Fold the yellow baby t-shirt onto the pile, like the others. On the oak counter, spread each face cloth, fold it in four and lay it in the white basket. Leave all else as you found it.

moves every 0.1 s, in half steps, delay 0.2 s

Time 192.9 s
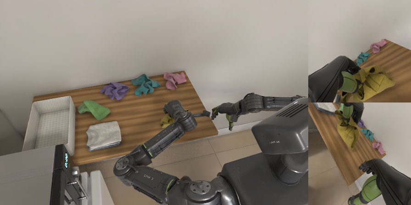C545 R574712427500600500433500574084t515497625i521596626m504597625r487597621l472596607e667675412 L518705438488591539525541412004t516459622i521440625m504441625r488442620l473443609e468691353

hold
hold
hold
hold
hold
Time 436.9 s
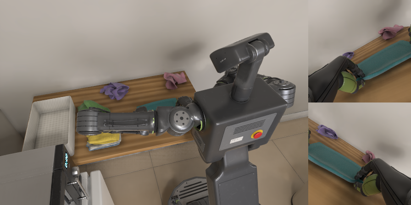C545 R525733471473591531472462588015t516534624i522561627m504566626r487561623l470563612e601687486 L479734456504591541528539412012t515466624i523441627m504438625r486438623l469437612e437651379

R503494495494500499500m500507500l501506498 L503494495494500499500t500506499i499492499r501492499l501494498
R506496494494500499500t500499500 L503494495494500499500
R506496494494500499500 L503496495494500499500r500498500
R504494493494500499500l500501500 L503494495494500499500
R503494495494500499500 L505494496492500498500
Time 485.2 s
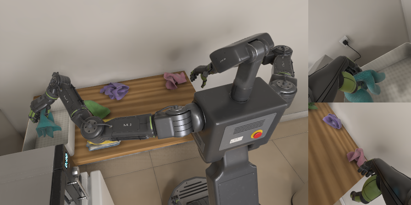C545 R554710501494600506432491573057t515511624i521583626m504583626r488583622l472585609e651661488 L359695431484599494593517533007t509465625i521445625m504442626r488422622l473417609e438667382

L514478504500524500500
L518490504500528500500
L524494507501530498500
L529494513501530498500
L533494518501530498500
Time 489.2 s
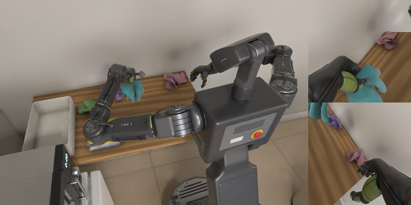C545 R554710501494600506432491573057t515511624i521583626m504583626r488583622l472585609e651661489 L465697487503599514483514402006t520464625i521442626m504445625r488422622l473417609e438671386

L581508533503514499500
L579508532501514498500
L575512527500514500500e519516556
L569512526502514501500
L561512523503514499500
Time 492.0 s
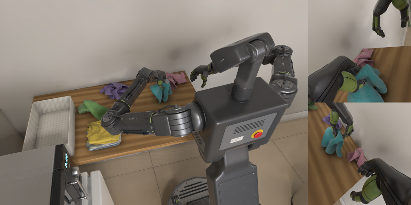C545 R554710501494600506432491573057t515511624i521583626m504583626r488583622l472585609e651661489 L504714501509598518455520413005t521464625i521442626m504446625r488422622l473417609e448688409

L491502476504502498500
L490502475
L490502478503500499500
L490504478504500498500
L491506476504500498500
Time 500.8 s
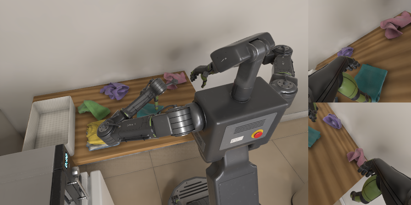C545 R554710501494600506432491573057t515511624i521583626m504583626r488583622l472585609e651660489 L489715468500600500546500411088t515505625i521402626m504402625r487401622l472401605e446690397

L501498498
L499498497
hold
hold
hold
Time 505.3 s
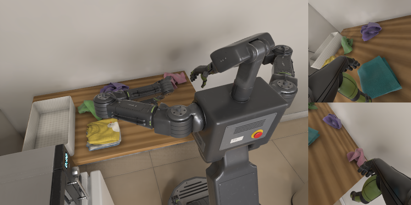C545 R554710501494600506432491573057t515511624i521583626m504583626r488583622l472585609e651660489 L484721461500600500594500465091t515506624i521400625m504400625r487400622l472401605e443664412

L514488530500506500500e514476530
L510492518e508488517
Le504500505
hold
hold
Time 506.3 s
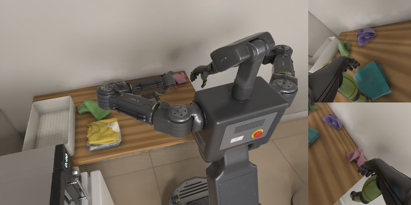C545 R554710501494600506432491573057t515511624i521583626m504583626r488583622l472585609e651660489 L487719468500600500592500462091t515506624i521401625m504400625r487400622l472401605e446658419

L496522500t500498500i500501500m500501500r500504500
L498522499t500491501i500505501m500503501
L499524497t500496500i500502500m500501500
L501524498t500492500i500504500m500503500
L500522500t500504500i500499500m500500499
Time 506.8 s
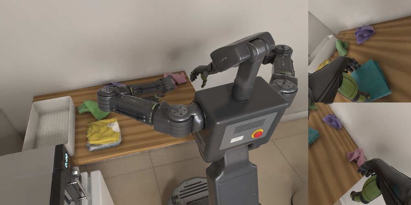C545 R554710501494600506432491573057t515511624i521583626m504583626r488583622l472585609e651660489 L486725468500600500592500462076t515498625i521407626m504407625r488406622l473409609e446661419

L501522498i500498500m500499500
L501520498
hold
L501502498t500498500m500502500r500506500l499501500
Lt500492500i500503500m500503500
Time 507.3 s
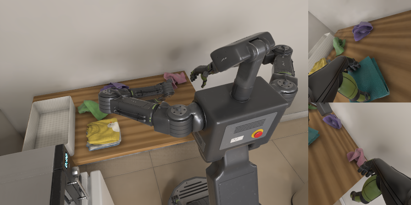C545 R554710501494600506432491573057t515511624i521583626m504583626r488583622l472585609e651660489 L486732468500600500592500462076t515498625i521408626m504408625r488407622l473409609e446665419

Lt501487500i500506500m500504500
Lt500488500i500506500m500504500r500502500l499498499
Lt500494500i500505500m500505500r500504500l499500499
Li500504500m500506500r500507500l499503499
Lt500501500m500505500r500507500l499503499
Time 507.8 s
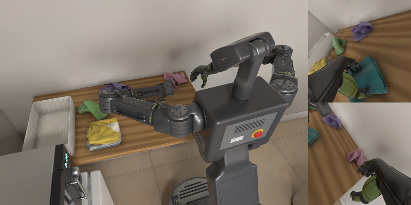C545 R554710501494600506432491573057t515511624i521583626m504583626r488583622l472585609e651660489 L486732468500600500592500462059t515486625i521413626m504412625r488413622l473414610e446665419

L504502498t500501499m500504500r500506500l500503499
L503506499m500503500l500502499
L501508498i500501500r500503500l500502500
L501508498m500502500l500502500
Li500501500m500502500r500503500
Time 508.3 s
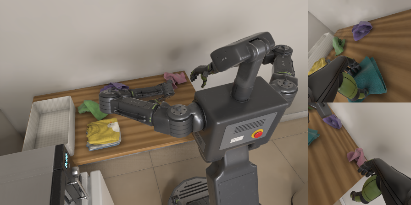C545 R554710501494600506432491573057t515511624i521583626m504583626r488583622l472585609e651660489 L486733468500600500592500462055t515487624i521417626m504417625r488421622l473420609e447665419

L502502497500500500500m500502500l500501500
L502502497e501498503
Ll500501500e501498503
hold
hold
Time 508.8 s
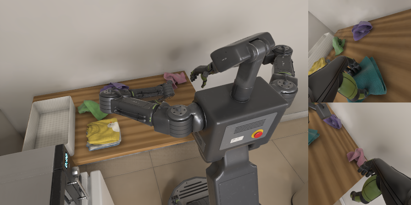C545 R554710501494600506432491573057t515511624i521583626m504583626r488583622l472585609e651660489 L486734469500600500592500462055t515488624i521417626m504418625r488423622l472421609e447666420

L502504497
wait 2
Lt500498500i500501499m500502500
L502504497t500492500i500505500m500504500
Lt500484499i500508500m500506500
Lt501480497i500511499m500508499r500502499l500501500
Lt501482496i500511498m500509499r500505500l500504500
Lt501486497i500511498m500509499r500506500l500506500
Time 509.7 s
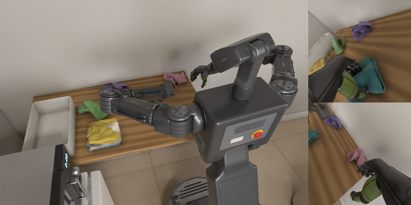C545 R554710501494600506432491573057t515511624i521583626m504583626r488583622l472585609e651660489 L486734469499600500592501462050t516484624i520420625m504420625r487423622l472422609e447665420

Li500509499m500508500r500506500l500506500
Lt500491498i500508499m500508500r500505500l500505500
Lt500490497i500508499m500507499r500505500l500504500
Lt500489497i500508499m500507499r500505500l500504500
Lt501488497i500508499m500507499r500505500
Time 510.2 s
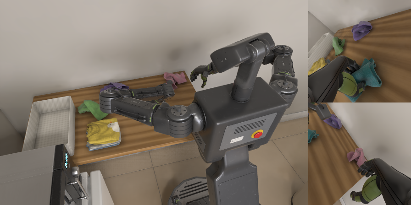C545 R554710501494600506432491573057t515511624i521583626m504583626r488583622l472585609e651660489 L486734469499600500592501462023t516468622i521431624m504429625r487430622l472429609e447666420

Li500508498l500503500
Lt500487496i500509498m501507499r500504499
Li500509498m501507499r500504499l500502500
hold
Lt500486496i500509498m500507499l500502500
Lm500507498r500503500
Li500509498r501504500
Lt500485495i500510498m500507498l501501500
hold
Lm500507498l500501500
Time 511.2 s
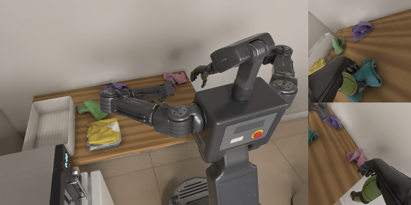C545 R554710501494600506432491573057t515511624i521583626m504583626r488583622l472585609e651660489 L486734469500600500592501462019t516468623i521434625m504434625r487436622l472437610e447665420

Lt500484495r500503499
Lm500507498l500501500
Li500510497r500504499
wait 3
L500490496
L500474496
L499464497m501507498l500501500
L500462500
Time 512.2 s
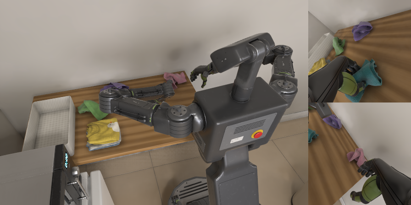C545 R554710501494600506432491573057t515511624i521583626m504583626r488583622l472585609e651660489 L486733469500600500592500462018t517468623i521435625m504435625r487438622l472438610e447665420

L500462500e497478498
L497462501t500483494i499510497e500474500
L496464502e496482495
L494464501500498500500e498484496
L493466500
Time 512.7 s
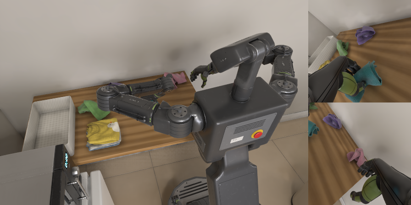C545 R554710501494600506432491573057t515511624i521583626m504583626r488583622l472585609e651660489 L485723469500600500592500462017t517468623i521435625m504437625r487439622l472439610e446660419

L490464501
L487466502500498500500
L486468501
L483468504500498500500
L481468505
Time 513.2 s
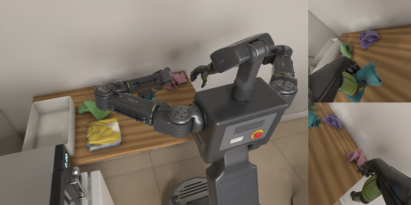C545 R554710501494600506432491573057t515511624i521583626m504583626r488583622l472585609e651660489 L483714470500600500593500463017t517468623i520435625m504437625r487439622l472439610e444656416

L479468504500498500500
L477468503
L476470501502498501500
L476472501
L486482501
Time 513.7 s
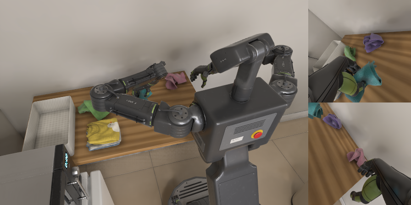C545 R554710501494600506432491573057t515511624i521583626m504583626r488583622l472585609e651660489 L476705471500600500593500464017t516468623i520435625m504437625r487439622l472439610e443652412

hold
L503498499
hold
hold
hold
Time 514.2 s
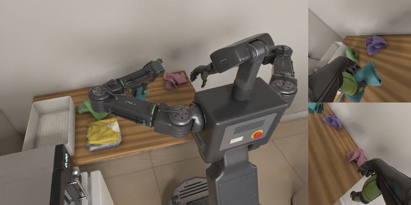C545 R554710501494600506432491573057t515511624i521583626m504583626r488583622l472585609e651660489 L473702472500600500594500465017t516468623i520435625m504437625r487439622l472439610e442651409

R492500498505492510500 L499490497500498500500
R482502496508484521500 L497482498
R480502495510480525500 L496480500500496500500
R482502496510480525500 L496480500
R482504496510480525500 L496480500500498500500e501482498
R480504497510480525500 L496482500500498500500e503476499
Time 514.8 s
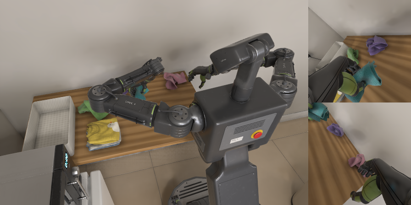C545 R550710501481598510427479565057t515511624i521583626m504583626r488583622l472585609e655664487 L472700472500600500594500467017t516468623i520435625m504437625r487439622l472439610e442650409

R480504497510480525500 L496482500500496500500e501480498
R479504496510480525500 L497482498e503482499
R479504496510482525500 L495480497500498500500e502482497
R482504496510482525500 L495480497500496500500e503486499
R480504497510480525500 L496480500e501486498
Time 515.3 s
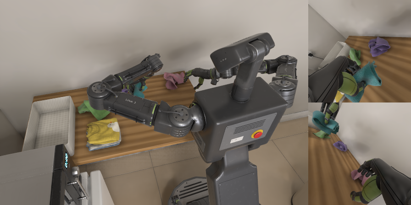C545 R543711501456589514424455547057t515511624i521583626m504583626r488583622l472585609e660673483 L471695472500600500595500469017t516468623i520435625m504437625r487439622l472439610e442645408

R479504496510480525500 L496480500e502482497
R479504496510480525500 L497482498500498500500e504482498
R479506496510482525500 L497482498500496500500e504484500
R476504497510482525500 L496480500500496500500e503484499
R478504498510480525500 L494480499e504484498
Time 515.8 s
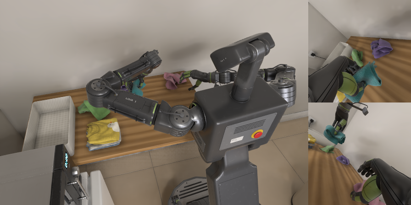C545 R537712500434575512430434528057t515511624i521583626m504583626r488583622l472585609e660685478 L469691472501600500596499471017t516468623i520435625m504437625r487439622l472439610e442641406

R478506498511480523500 L496480500500498500500e503488499
R478506498511480523500 L497482498500496500500e503492502
R478504498510480525500 L497482498e503488499
R480504497509482524500 L497482498499498502500e504486500
R488500497507490516500 L498486499e503488499
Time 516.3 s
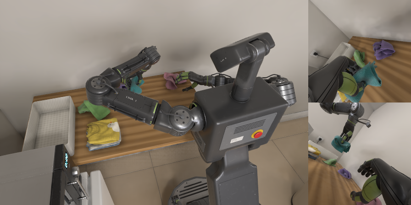C545 R530714500418557505444418508057t515511624i521583626m504583626r488583622l472585609e654698475 L467686472501600500597499474017t515468623i520435625m504437625r487439622l472439610e443637406

Le500498500
hold
hold
hold
hold
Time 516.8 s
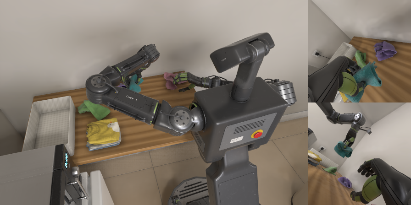C545 R526714500411546500454411500057t515511624i521583626m504583626r488583622l472585609e648704473 L466684472500600499597500475017t515468623i520435625m504437625r487438622l472439610e443635405

hold
R503496499499502497500 L477500491502496501500
R506496499497506493500 L455500482
R506494499498506492500 L445502478500496500500
R506494499498506492500 L445502478500496500500
R504496500497506493500 L446502481500494500500
R506496501499506494500 L448502482
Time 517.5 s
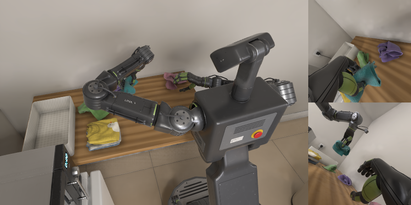C545 R527714500413549502451413503057t515511624i521583626m504583626r488583622l472585609e650702474 L460684470500600500597500477017t515468623i521435625m504437625r487438622l472439610e441638399

R507496500500506493500 L448502482500496500500
R507496500498506492500 L449502480500494500500e495510466
R506494499498506492500 L449502480e497508467
R507494500497508493500 L449500480501496503500
R506496501499508494500 L449500480502496501500
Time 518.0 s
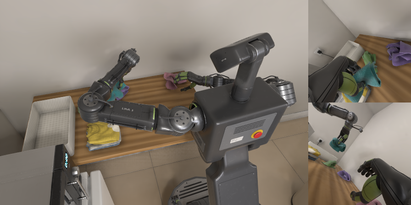C545 R528713501418556506444417508057t515511624i521583626m504583626r488583622l472585609e653699475 L443686465501600500598499481017t515468623i521435625m504437625r487438622l472439610e438643388

R504496500500506493500 L450502481500496500500
R504496500498506492500 L448502482500494500500
R507494500497506493500 L448502482500494500500
R507496500497506493500 L449502480499494502500
R507496500498506492500 L449502480501494503500
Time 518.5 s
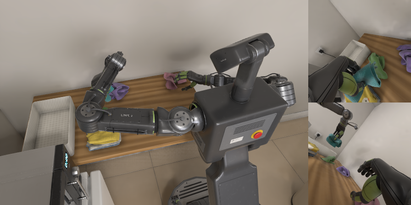C545 R529713501422562510440421512057t515511624i521583626m504583626r488583622l472585609e654696476 L429687460500600500599500484017t515468623i521435625m504437625r487438622l472439610e438647380

R506494501500506493500 L450502479502494501500r500503499
R507494500500506493500 L448502478500492500500
R507496500497506493500 L448502478500490500500
R506496501497506493500 L447500475500490500500
R504496500498506492500 L447500475501492503500
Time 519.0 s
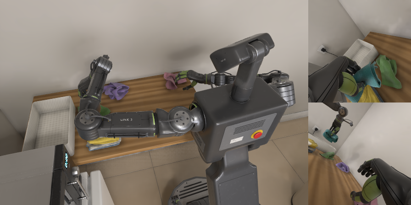C545 R530712502428568513435427518057t515511624i521583626m504583626r488583622l472585609e656692478 L412688455500600500600500491017t514468623i521435625m504437625r487438622l472439610e438650375

R506494501498508492500 L446500474501492503500
R507494500500506493500 L448502470500490500500
R506496499499506494500 L450502471500490500500
R504496500497506493500 L450500471500492500500
R506496499498506492500 L450500471500492500500
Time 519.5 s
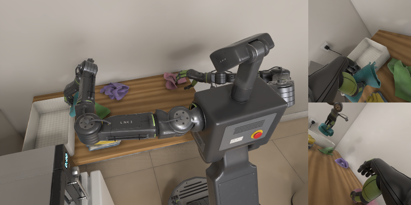C545 R531712502434573516431432524057t515511624i521583626m504583626r488583622l472585609e656687480 L397689448500600500600500499017t514468623i521436625m504437625r487438622l472439610e438652372

R507494500498506492500 L451504470501490503500
R506496501497506493500 L452504471501490503500
R504494500499506494500 L455504470500492500500e501492506
R506496499500506493500 L457504471500492500500
R507496500498506492500 L458502472502490501500
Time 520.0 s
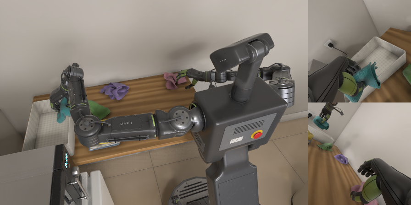C545 R533711503440578518428438530057t515511624i521583626m504583626r488583622l472585609e656683482 L382691440500600500600500508017t513468623i521436625m504437625r487438622l472439610e438653371

R506496501498506492500 L458506472499490502500
R504494500497508493500 L462506474499492502500
R504496500497508493500 L465510474500492500500
R506496501498506492500 L466518472502490501500
R507496500500506493500 L468526468501490503500
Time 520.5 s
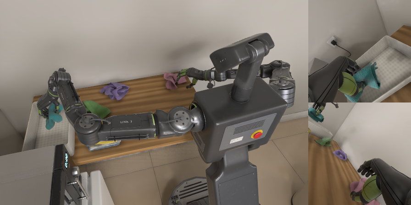C545 R534711503447582520426443535057t515511624i521583626m504583626r488583622l472585609e654680484 L369693433500600500599500515017t513468623i521436625m505437625r487438622l472439610e438652372

R506494499500506493500 L469536467499492502500
R504494500498506492500 L470544468500492500500
R506494501497506493500 L476546474500490500500
R506496501497506493500 L485548482500492500500
R506496501498506492500 L495550490499494502500
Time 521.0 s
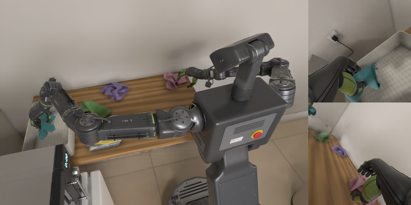C545 R535710504455586522424450541057t515511624i521583626m504583626r488583622l472585609e653677485 L359703425500600500597500523017t513468623i521436625m505437625r487438622l472439610e438653374

R504496500500506493500e488484509 L500550496
R504496500499506494500 L504552498
R506496501497506493500 L504550498
R506498499499504494500 L504530498
hold
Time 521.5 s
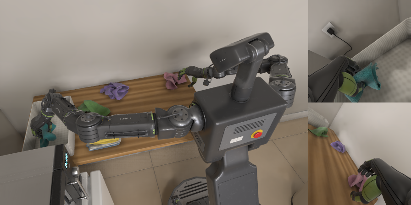C545 R536710504462590522423456546057t515511624i521583626m504583626r488583622l472585609e651673487 L357718422500600499596500527017t512468623i521436625m505437625r487438622l472439610e437655377

hold
hold
hold
R503498499
L503494499
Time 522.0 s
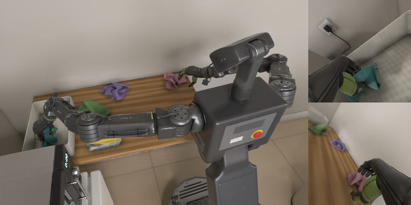C545 R536710504464591522423458548057t515511624i521583626m504583626r488583622l472585609e650672488 L357722422500600499596500527017t512468623i521436625m505437625r487438622l472439610e437656377

hold
R504496500
L506496499
R503498499
hold
hold
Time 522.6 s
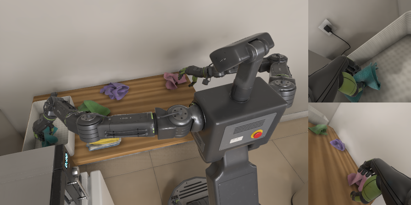C545 R536710505464591522423458548057t515511624i521583626m504583626r488583622l472585609e650672487 L357722423500600499596500527017t512468623i521436625m505437625r487438622l472439610e437656377

hold
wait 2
L494502494
L486506492
L488508493
L493508496
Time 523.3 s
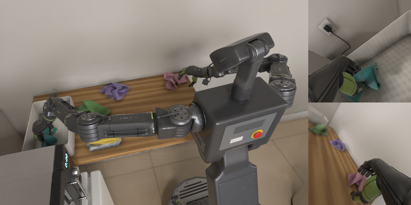C545 R536710505464591522423458548057t515511624i521583626m504583626r488583622l472585609e650672487 L356723422500600499596500527017t512468623i521436625m505437625r487438622l472439610e437656378

L499506497
L506506499
L512508500
L516508501
L518506502
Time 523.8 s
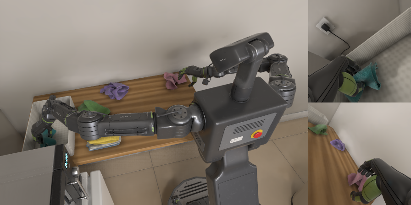C545 R536710505464591522423458548057t515511624i521583626m504583626r488583622l472585609e650672487 L355726421500600499596500527017t512468623i521436625m505437625r487438622l472439610e437657380

L521506501
L520506503
L517506503
L518506502
L518506502
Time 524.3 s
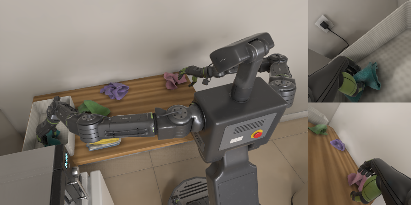C545 R536710505464591522423458548057t515511624i521583626m504583626r488583622l472585609e650672487 L359729422500600499596500527017t512468623i521436625m505437625r487438622l472439610e437658378

L518506502
L518506502
hold
L506500499501500498500
hold
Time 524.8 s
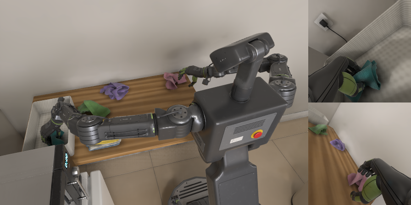C545 R536710505464591522423458548057t515511624i521583626m504583626r488583622l472585609e650672488 L363731423500600499596500527016t512468623i521436625m505437625r487438622l472439610e437658376

hold
Lt504483495
Lt503494498i501500500m499497500r500495501l499493501
L503500499t503514502i500484502m499483502r500481501l497479501
Lt502527501i500474501m500474501r501475500l499474499
Lt501528500i500475499m500478500r501480499l499478497
Li500481498m500481498r501483498l502490498
